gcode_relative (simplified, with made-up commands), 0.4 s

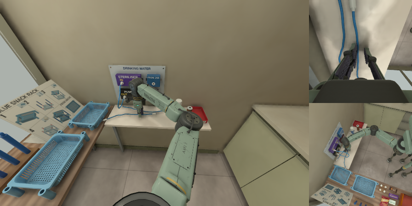R 812 -78 21, 4 -1 -100, -95 30 -4, 20. Base. Head -16 38. Camera 239 -24 562, 76 -22 -61, -28 -96 0

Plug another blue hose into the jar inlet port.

G91 G1 X-6.7 Y-23.9 Z-0.1 A0.1 B0.0 C1.1 S20.1
